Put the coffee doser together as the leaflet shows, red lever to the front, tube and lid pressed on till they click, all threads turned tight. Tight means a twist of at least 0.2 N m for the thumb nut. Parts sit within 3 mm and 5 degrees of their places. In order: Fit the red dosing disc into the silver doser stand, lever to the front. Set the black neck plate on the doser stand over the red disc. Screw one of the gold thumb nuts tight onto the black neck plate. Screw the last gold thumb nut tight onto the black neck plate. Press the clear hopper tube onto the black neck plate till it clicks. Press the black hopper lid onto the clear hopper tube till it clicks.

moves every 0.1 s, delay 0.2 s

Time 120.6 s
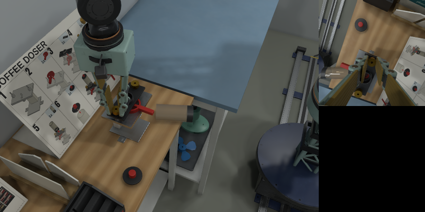C550 R469662387500600500403500526024e560507413

R500500501500541500500
R500500501500540500500
R500500500500533500510
R500500500500517500500
hold
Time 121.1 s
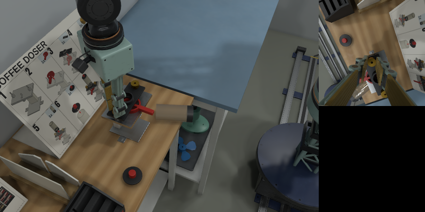C550 R469662387500600500447500585024e560507413

R500500500500500500500
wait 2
R500500500500483500500
R500500500500466500500
R500500500500459500500
R500500500500459500500
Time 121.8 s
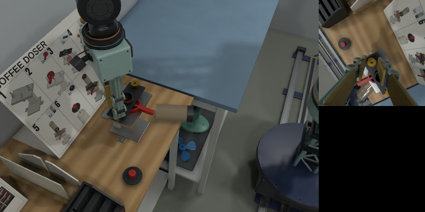C550 R469662387500600500447500585034e560507413

R500500500500459500500
R500500500500459500500
R500500500500459500500
R500500500500459500500
R500500500500459500500
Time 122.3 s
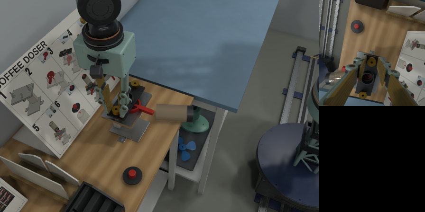C550 R469662387500600500403500525034e560507413

R500500500500459500500
R500500500500459500500
R500500500500460500500
R500500500500460500500
R500500500501459500500
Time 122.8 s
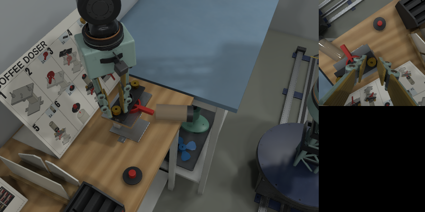C550 R469662387500600500413500451034e560507413

R500500500501459500500
R500500500500459500500
R500500501500460500500
R500499500500460500500
R500499500500459500500
